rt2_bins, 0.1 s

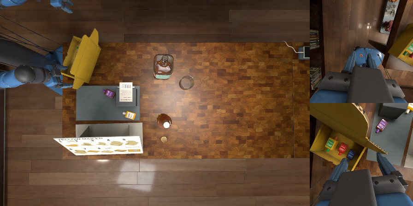R 384 -189 183, 38 10 -92, 36 -93 4, 90. L 359 219 122, 20 -1 -98, 0 -100 1, 35. Base. Camera 845 -337 1175, 1 2 -100, 100 2 1

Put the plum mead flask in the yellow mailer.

0 147 113 128 126 123 152 8 128 128 128 128 128 128 160 128 128 128
